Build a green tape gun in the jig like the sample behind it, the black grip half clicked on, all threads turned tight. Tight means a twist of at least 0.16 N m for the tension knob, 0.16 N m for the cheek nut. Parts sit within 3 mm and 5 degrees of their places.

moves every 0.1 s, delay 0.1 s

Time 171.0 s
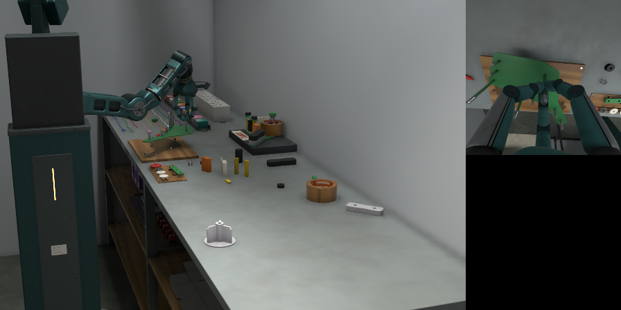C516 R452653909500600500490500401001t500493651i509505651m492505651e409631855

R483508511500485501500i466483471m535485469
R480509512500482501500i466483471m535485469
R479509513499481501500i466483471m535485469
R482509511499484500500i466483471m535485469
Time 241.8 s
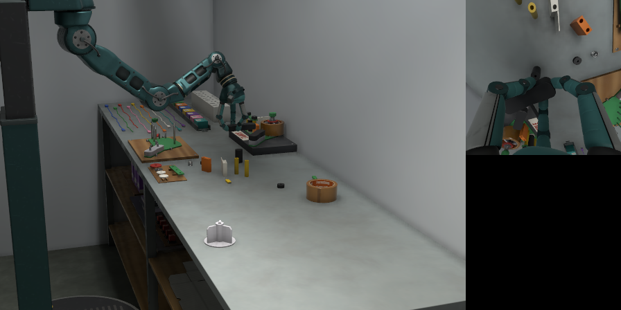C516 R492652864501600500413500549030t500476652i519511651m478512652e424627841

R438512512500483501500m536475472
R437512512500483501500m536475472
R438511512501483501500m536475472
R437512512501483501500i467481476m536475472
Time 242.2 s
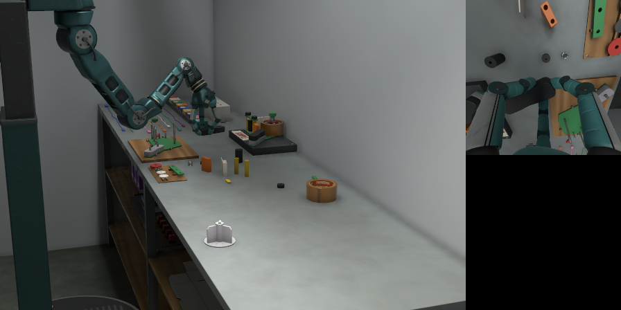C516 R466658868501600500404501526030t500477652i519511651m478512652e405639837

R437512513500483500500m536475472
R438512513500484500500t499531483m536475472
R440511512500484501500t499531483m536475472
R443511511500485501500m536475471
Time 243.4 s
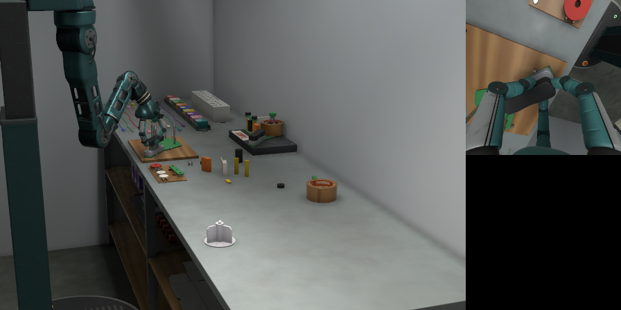C516 R421669877500600501401500485030t500476652i519511652m478513652e381649824

Rt499523489m527479482
Rt499523489m527479482
Rt499523489m527479482
Rt499523489m527479482
Rt499523489m527479482
R500500500t499523489i477487487m527479482
Rt499523489m527479482
R500501500t499523488m527479481
R500503499501500499500t499523488m527479481
R500504498t499523488m527479481
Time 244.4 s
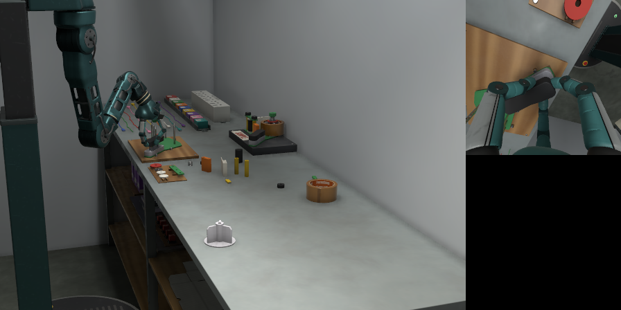C516 R421670877500600501401501485031t500476652i519511652m478512652e381649823

R500504499t499523488m527478481
R500504500t499523488m527478481
R500505500t499523488m527478481
R500505500t499523488m527478481
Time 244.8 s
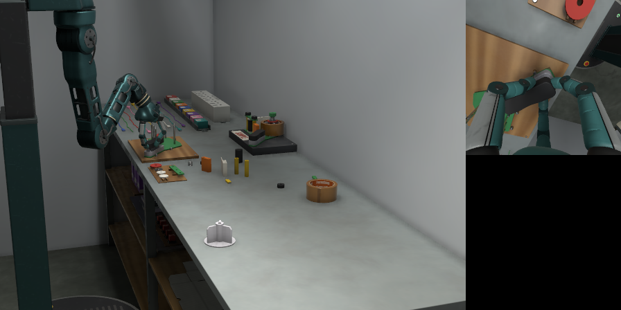C516 R421672877501600502401501485031t500476652i519511652m478512652e380649822

R500505500t499523488i478487487m527478481
R500504500t499523488m527478481
Rt499523489m527478481
Rt499523489m527478481
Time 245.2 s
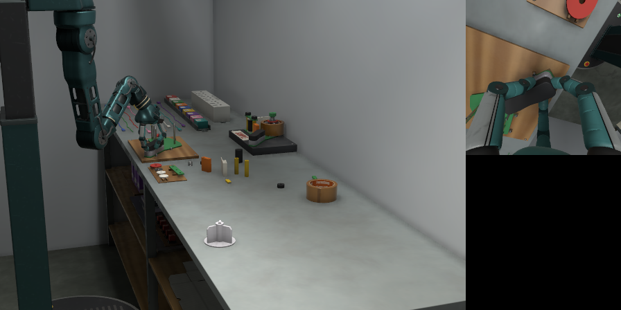C516 R421673877501600502401501485031t500476652i519511652m478512652e379649821

Rt499523489m527478481
Rt499524489m527478481
Rt500512495i488493495m515488492
Rt500500499i499500500m501500500
Rt500499500i501500500m499500500
Rt500499500i501501500m499501500
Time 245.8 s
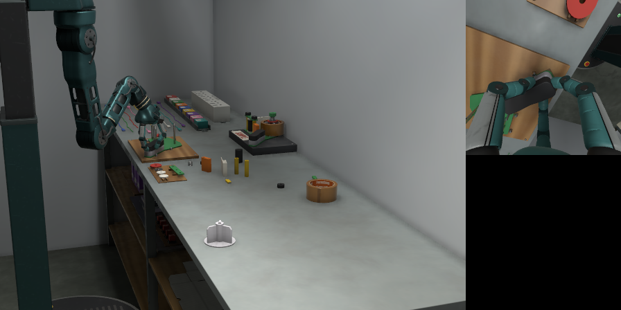C516 R421673877501600502401501485034t500474652i520512652m477513653e379649821

Rt500499500i501501500m499501500
Rt500498499i502501499m499501499
Rt500497499i503502499m498501499
Rt500498500i502501500
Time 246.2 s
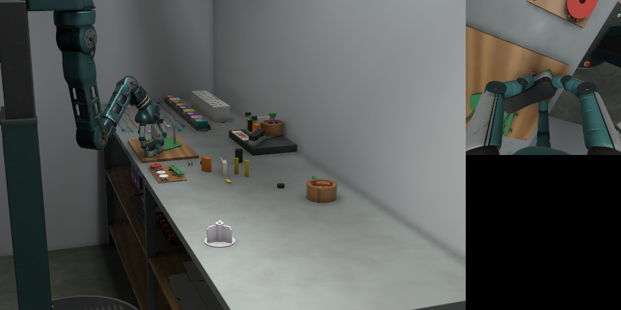C516 R421673877501600502401501485038t500472652i522513652m475514652e379649821

Ri503502500m499501500
Rt500499501i503502501
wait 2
R500496500
R500491500
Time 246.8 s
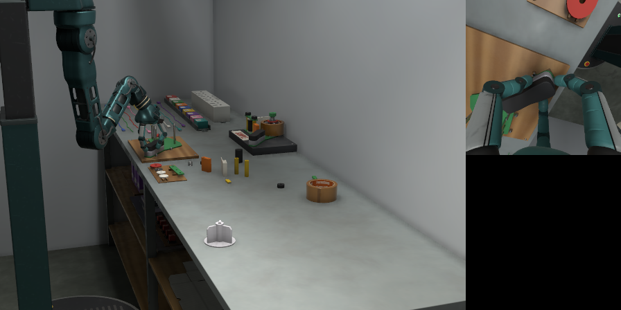C516 R421673877501600502401501485044t500470652i526515652m474515652e380649821

R500487500
R500486500
R500491500
hold
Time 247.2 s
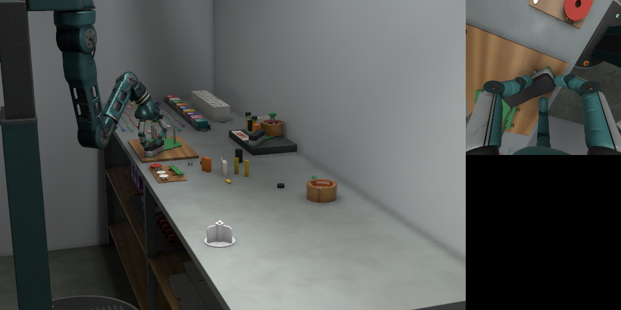C516 R421668877501600502401501485044t500470653i526515652m474515652e381649824

hold
R500499500t500503500i498499500m501499501
R500497500t500505500i496497500m503498501
R501496501t500505500m504498500
R501496502t500505500i496497500m505497500
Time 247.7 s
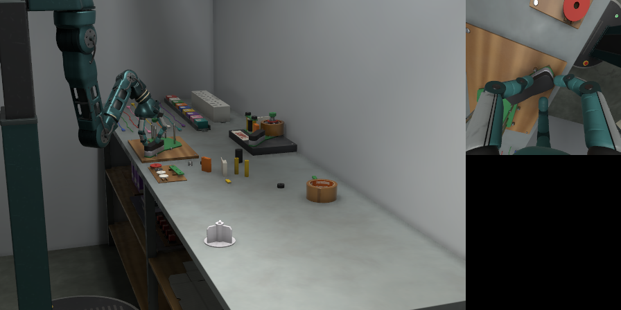C516 R421667877501600502401501485038t500474653i524514653m476514653e381649825

R501497503t500505500i496497500m505497500
R502498505t500505500i496497500m505497500
R503499507t500505500i495497500m505497500
R503500508499500500500t500505500i495497500m505497500
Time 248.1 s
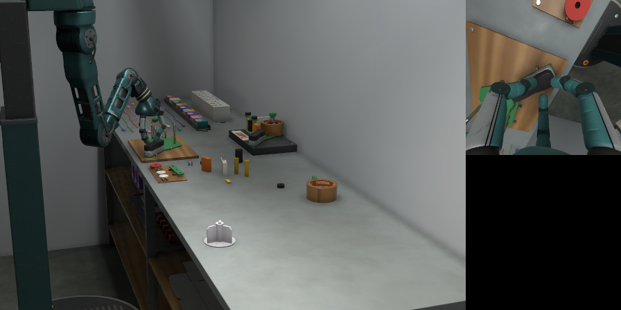C516 R422666878501600502401501485026t500480653i519511653m481511653e382648827

R503501508t500505500i495497500m505497500
R503502508t500505500i495497500m505497500
R503502507t500505500i495497500m505497500
R502502506t500505500i495497500m505497500
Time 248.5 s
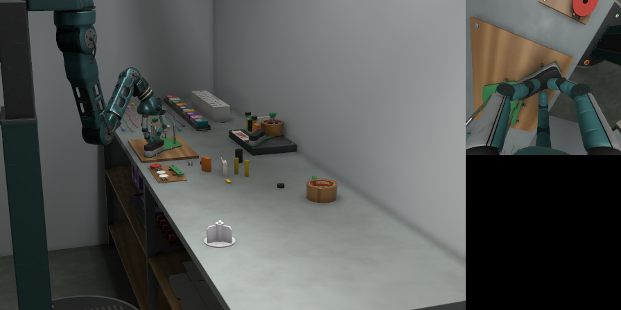C516 R423666882501600501401501485013t500486653i513507653m487507653e383647830

R502502505500500501500t500505500i495497500m505497500
R502501505t500505500i495497500m505497500
R502501504t500505500i495497500m506497500
R502501503t500505497i494496496m507496496
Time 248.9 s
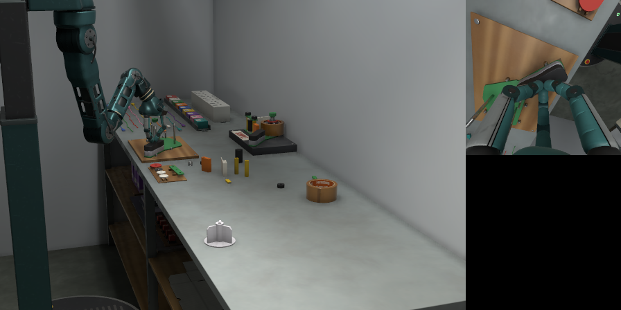C516 R424667884500600501401500485001t500492653i508504653m492504654e384647831

R501501502t500505497i493496496m507496496
R501500502499500500500t500506497m507496496
hold
R500501501
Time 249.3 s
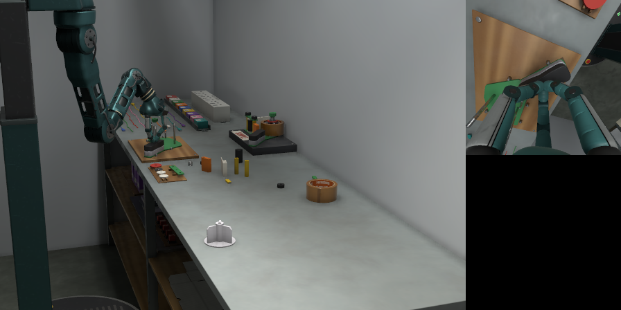C516 R424667885500600500401500485000t500493653i507504653m493504653e384647832

R500503501t500505498
R500504501
R500504500
R500505499
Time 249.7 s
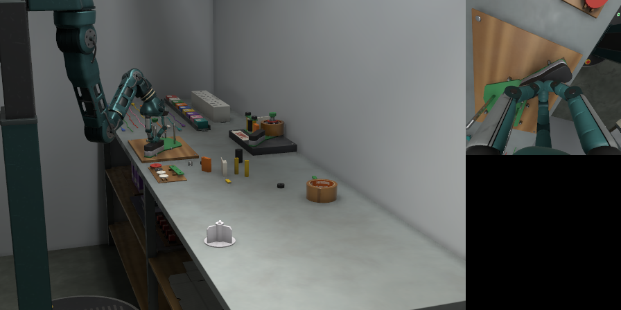C516 R424668885500600500401500485000t500493653i507504653m494504653e384647832

R500507499500500500500m506497497
R500509500t500510495i487493493m512493493
R500511500t500521487i474485480m526485480
R500513500t500531478i463479465m536479465
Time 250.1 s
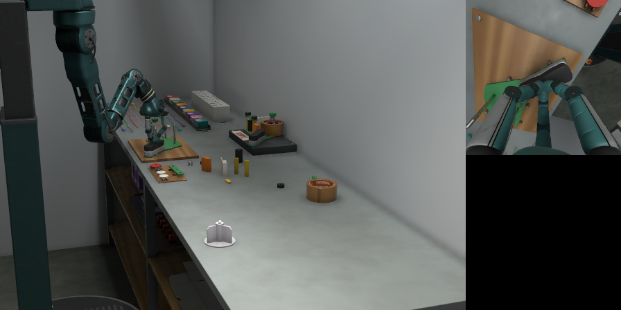C516 R424668885501600501401501485000t500493653i506504653m494504653e384647832

R501515499t500531477i463479464m537479464
R501515499
hold
hold
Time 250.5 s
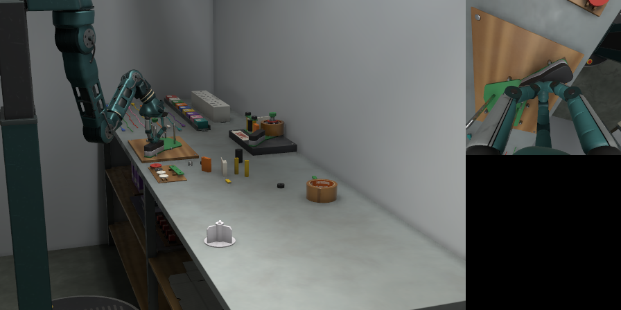C516 R424669885501600501401501485000t500494652i505503652m495503652e384647831

hold
R502500494499502500500t500526481i468482470m532481470
R504488487500504500500t500506493i488493488m513493488
R508485472501510500500t500482500i513508499m487508499
R510491455500515500500t500474501i523513501m477513501
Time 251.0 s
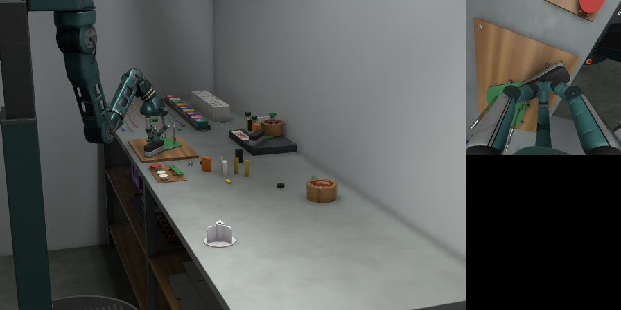C516 R426666880501600501400501492000t500491650i507504650m493504650e384647830

R512501441500519500500
R515507436499522500500
R516509436499523500500
R516509436499523500500
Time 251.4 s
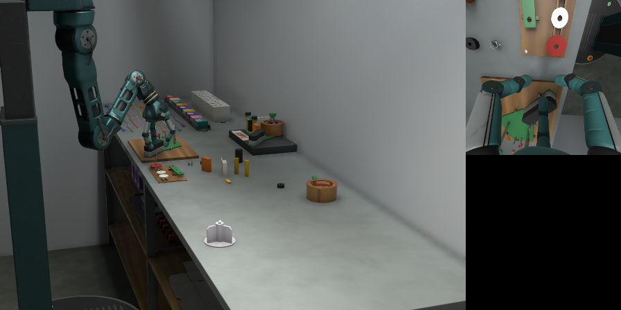C516 R432667854501600501402500522048t500468653i528516653m472516653e381650817

R516509436499522500500
R516509436499522500500
R516510437499522500500
R515510440499521500500
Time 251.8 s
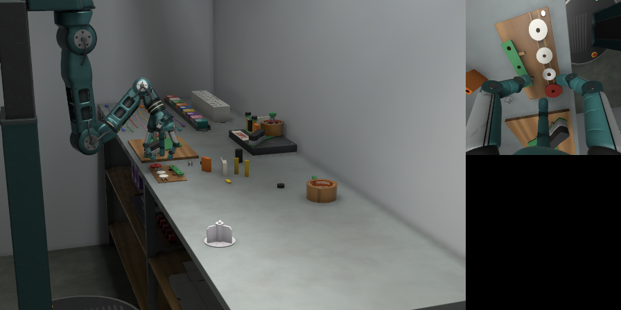C516 R438671828500600501414499552049t500468653i528516653m472516653e375650810

R512509453499516500500
R508509468498511500500
R504509483498506500500
R502507493499503500500
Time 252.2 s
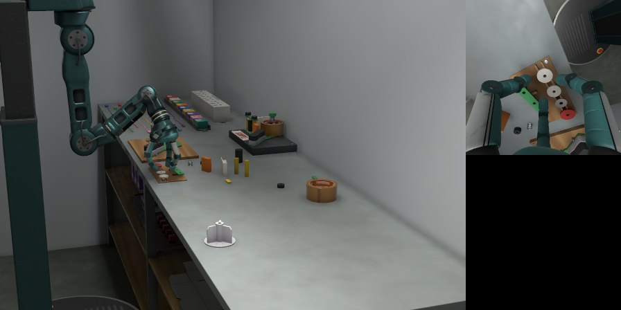C516 R442675813500600500425499566049t500468653i528516653m472516653e374650809

R501505498
hold
R501501500
hold
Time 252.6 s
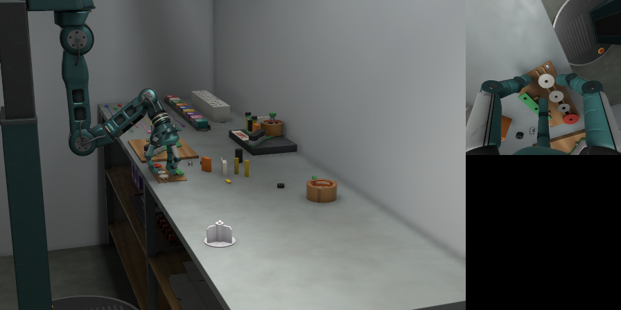C516 R442676812500600500425500567049t500468653i528516653m472516653e374650809

hold
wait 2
R499507500
R499514500
R499514500
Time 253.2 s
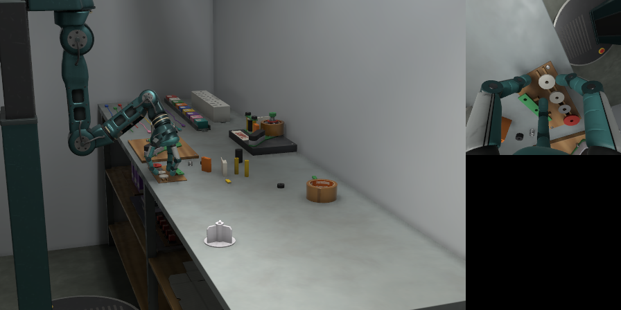C516 R442679812500600500425500567049t500468653i528516653m472516653e372650809

R500509501
hold
R500501500
hold
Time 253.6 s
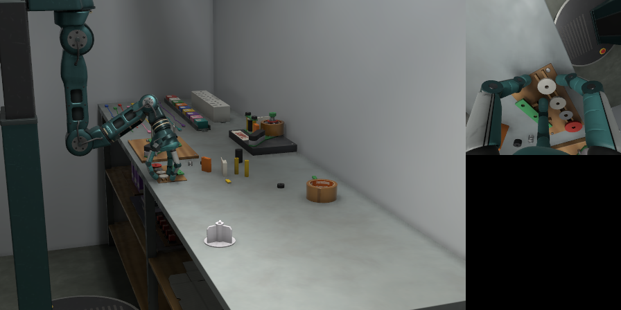C516 R442681812500600500425500567049t500468653i528516653m472516653e371650808

hold
hold
hold
R501499500
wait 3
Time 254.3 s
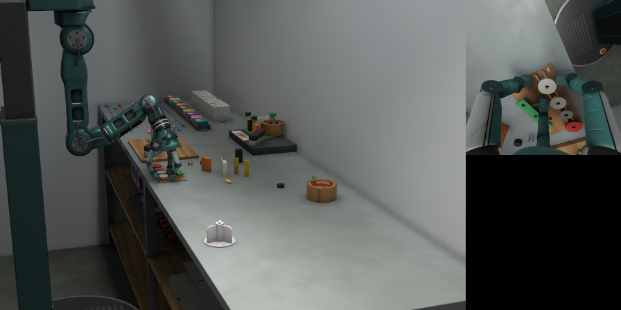C516 R442681812500600500425500567049t500468653i528516653m472516653e371650808

Rt500505500i495497500m505497500
hold
Rt500505500i495497500m505497500
Rt500505500i495497500m505497500
Rt500505500i495497500m505497500
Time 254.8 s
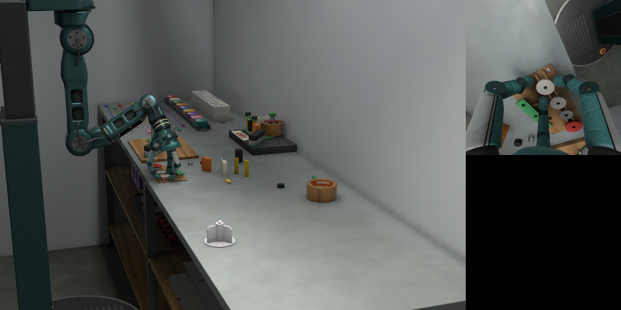C516 R442681812500600500425500567037t500473653i523513653m477513653e371650808

Rt500505500i495497500m505497500
Rt500505500i495497500m505497500
Rt500505500i499500500m503498500
Rt500504498i494496497m506497497
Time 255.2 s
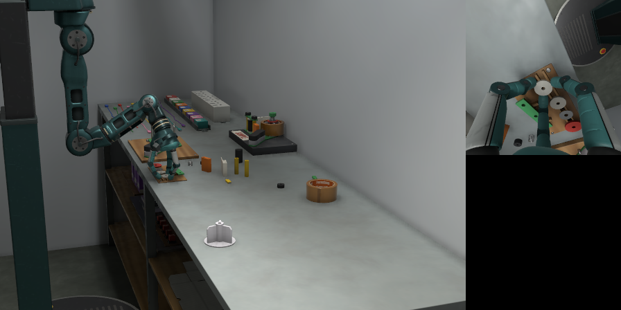C516 R442681812500600500425500567028t500478653i520511654m481511654e371650808

Rt500507496i489493494m511494494
Ri488493494m511494494
Rt500507497i489494495
hold
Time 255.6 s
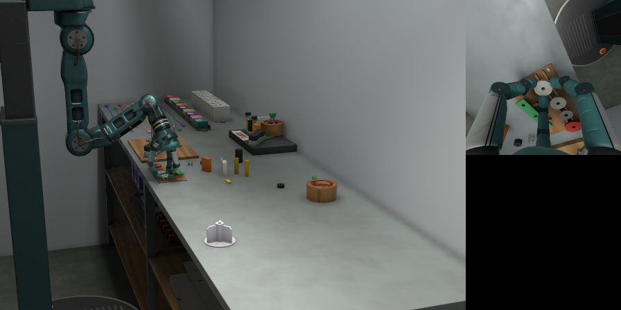C516 R442681812500600500425500567026t500479652i519511653m482510652e371650808

hold
R500495500
R500489501
R500483503
R501480507500498500500
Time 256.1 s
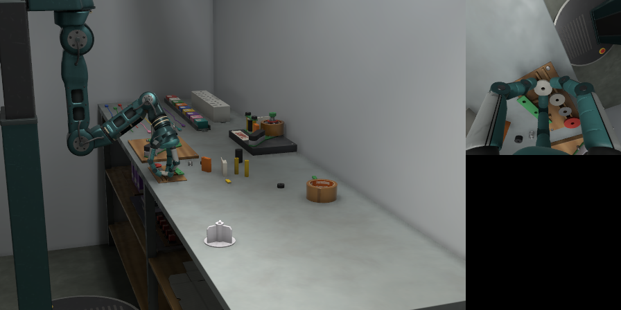C516 R442677813500600500425500567026t500479652i519511653m482510652e373650809

R503476521500494500500
R505475537500490500500
R505480552500486500500
R504486560500484500500t500508497i489493495m511494495
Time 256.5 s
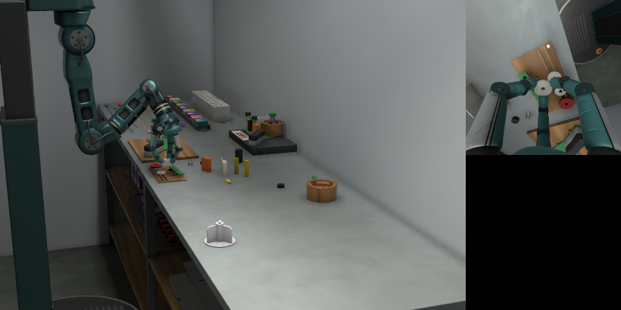C516 R444667827500600500417501556026t500479652i519511653m482510652e382650813

R502491563500484500500t500510496i487492494m513493494
R500492564501485500500t500511495i486492493m514492493
R497493564501485500500
R494493563501485500500
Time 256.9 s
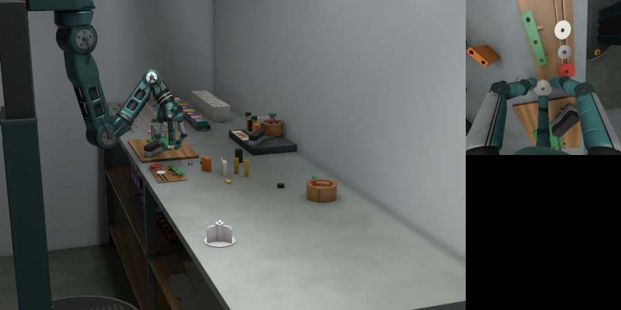C516 R444664853501600499407501536025t500479652i518511652m482510652e390648824

R492493563501485500500t500510496
R490493563501485500500
R487494563501486500500
R484494562501486500500
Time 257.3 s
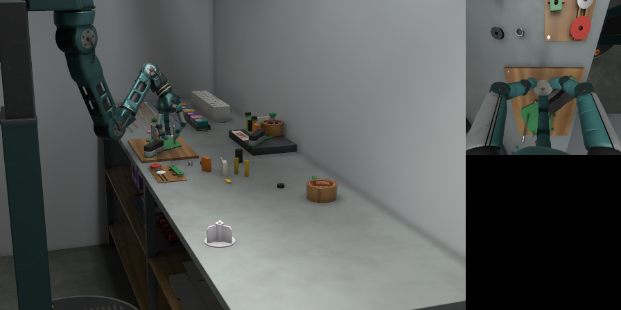C516 R439661880501600500401501515025t500479652i518511652m482510652e393643838

R482493561501486500500
R480493560501486500500
R477493559501486500500
R475494558501486500500
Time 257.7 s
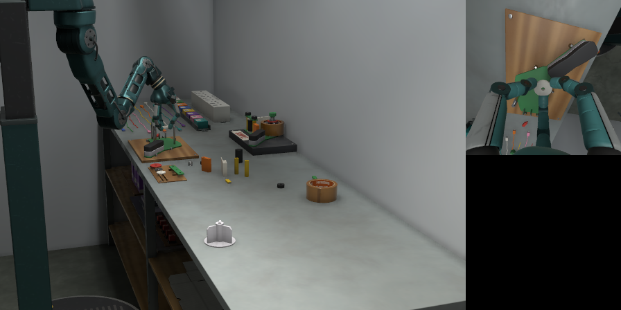C516 R430658905501600500400501495025t500479652i518511652m482510652e391636853

R474497554501487500500
R475500548501489500500
R481505533501492500500
R489509520501495500500
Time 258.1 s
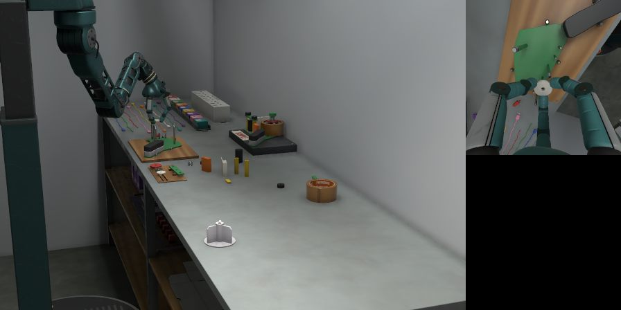C516 R420658925501600500402501479025t500479652i518511652m482510652e388630863

R495510508
R499507503t500507497i491494495m510494495
R500504500
R500502500
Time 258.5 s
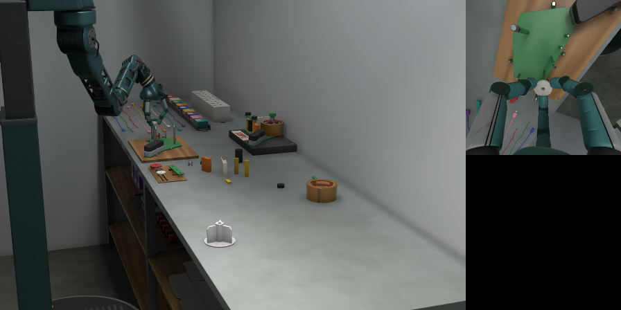C516 R419661927501600501403501477026t500479652i519511652m482510652e387630864

hold
hold
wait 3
R500502499500499501500
R500503498
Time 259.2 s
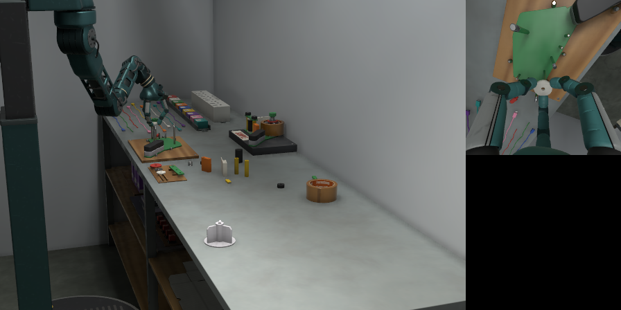C516 R419662927501600501403501477026t500479652i519511652m482510652e387630863

R500504498
R501504498
R500505499
R500505500
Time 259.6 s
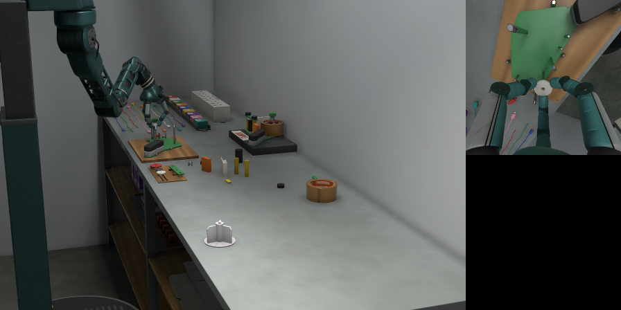C516 R419663926500600501403501476026t500479652i519511652m482510652e387631862

R500508500
R500512500
R500519500501500500500
R500524500
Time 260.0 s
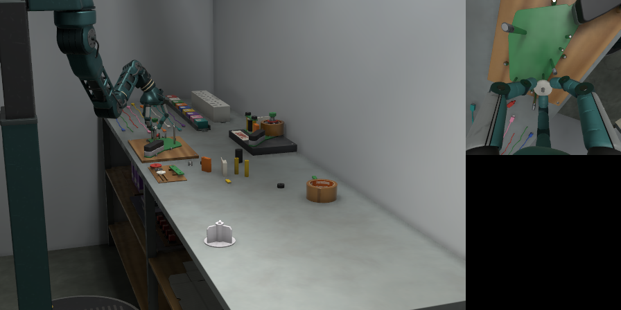C516 R419668927500600501403501476026t500479652i519511652m482510652e387632861

R500523499
R500518500i491494496
R500512500
R500507500
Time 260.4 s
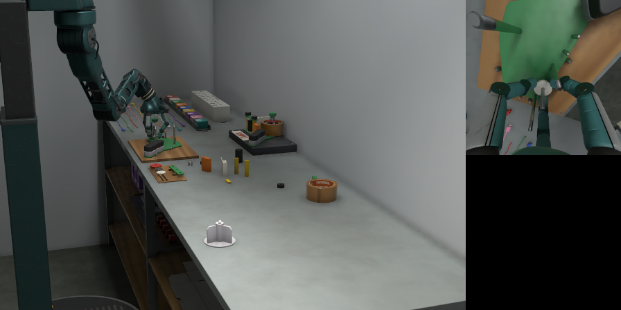C516 R419676926500600502403501476026t500479652i519511652m482510652e386634859

hold
hold
hold
Rt500504499i495497499m505497498
Rt500501500i499500500m501500500
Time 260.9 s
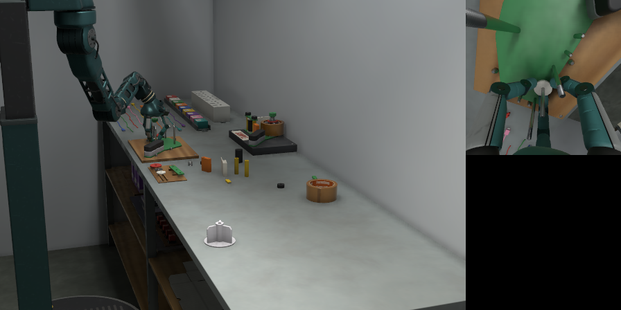C516 R419677927500600502403501476026t500479652i519511652m482510652e386634859

Rt500499500i501500500m499500500
Rt500498499i501501499m499501499
Rt500498499i502501499m498501499
Rt500497500i502501500m498501500
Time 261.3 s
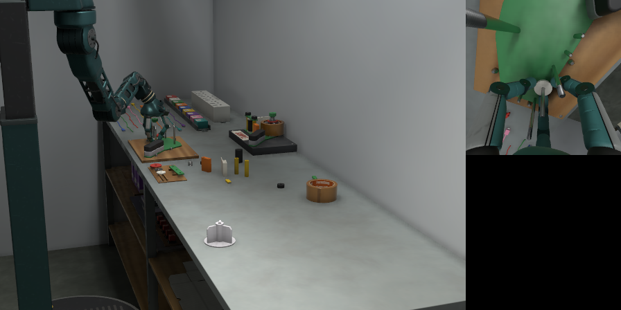C516 R419677927500600502403501476030t500477652i520512652m480511652e386634859

Rt500497500i503502500m496502500
hold
Rt500498500
hold
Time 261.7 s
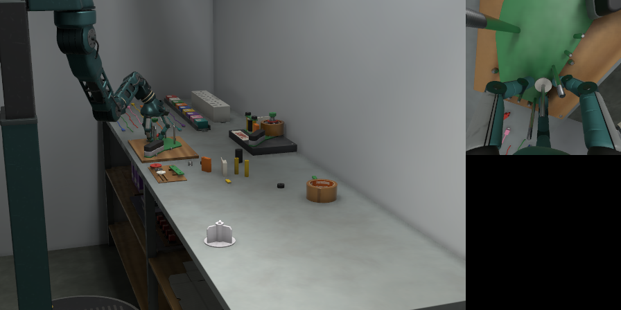C516 R419677927500600502403501476037t500473652i523513652m477513652e386634859

hold
hold
R500491500t500501500i498499499m502499499
R500480500t500505499i493496498m507496498
R502466499t500501500i498499500m502499500
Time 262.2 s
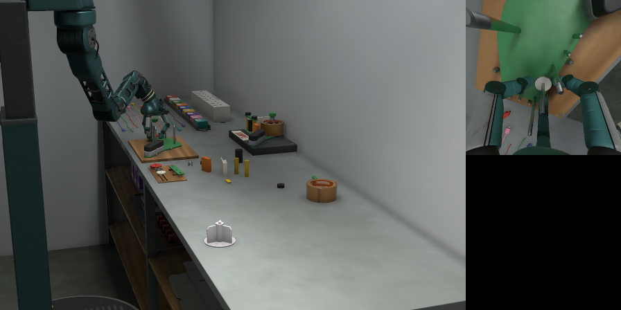C516 R419674927500600502403501476034t500474652i521512651m479512651e386633859

R506458496t500499501i502501501m498501501
R518457487
R531465477499501500500
R543476470499502500500
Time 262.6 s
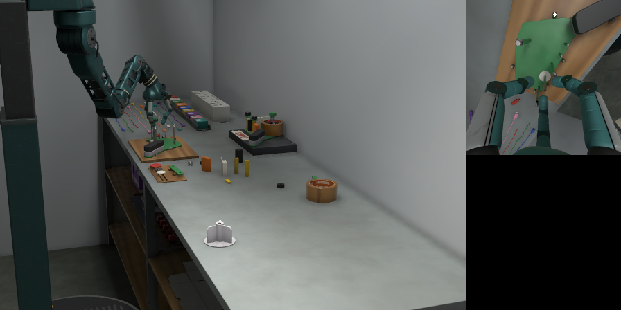C516 R425657922500600502403501477035t500473653i521512651m477513652e391631861

R552486464499502500500i503502501
R556496461499502500500
R555499462
R553500462500502500500
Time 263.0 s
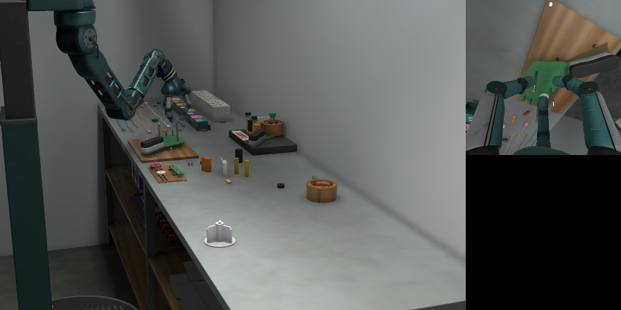C516 R448653907500600501402501479038t500473653i524514652m476514652e402632855

R552500463
R553501463499502500500
R554501462
R554501462500502499500
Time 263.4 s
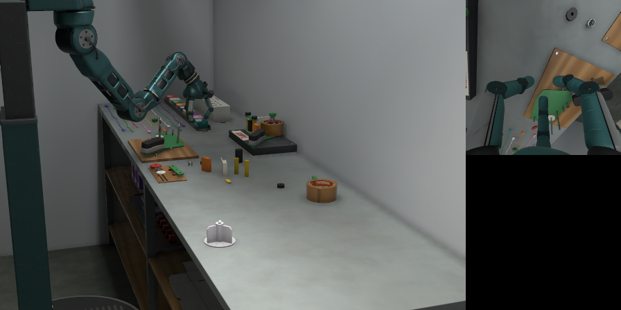C516 R470654891500600500402500482038t500473653i524514652m476514652e413630848

R552502463500502499500
R552505463
R552508463500501500500
R548516466500502500500
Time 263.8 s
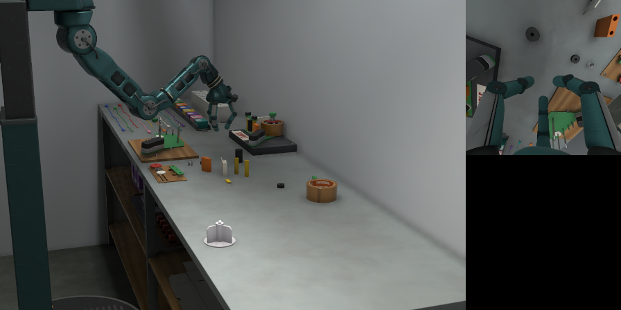C516 R492656876500600500401500484038t500473653i524514652m476514652e425626841

R541524471
R526525481500501499500
R513522491
R504515498
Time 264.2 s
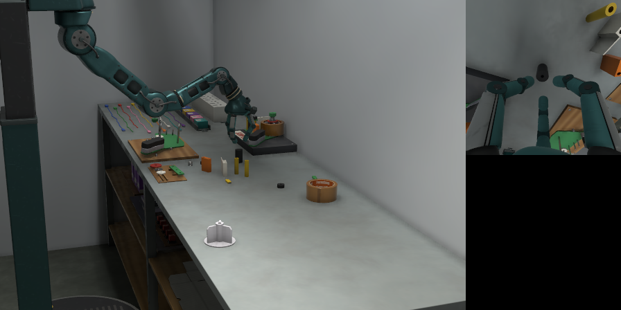C516 R505665867499600500401499486038t500473653i524514652m476514652e430624836

R501509500
R500505500
hold
hold
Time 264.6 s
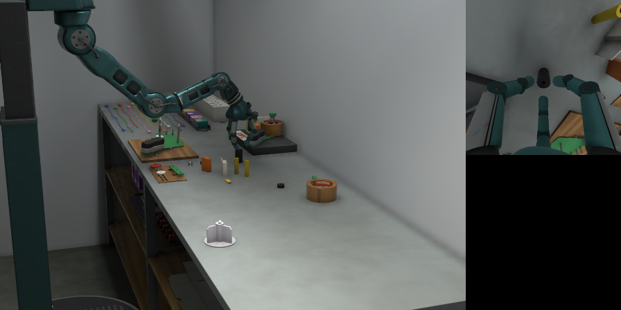C516 R505668867500600500401500486038t500473653i524514652m476514652e430624836

hold
hold
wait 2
R499507500
R499513500
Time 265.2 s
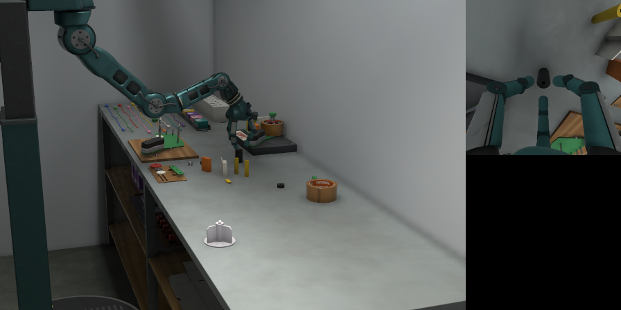C516 R505669867500600500401500486038t500473653i524514652m476514652e429625836

R499515500
R500513500
R500510500
R500507500
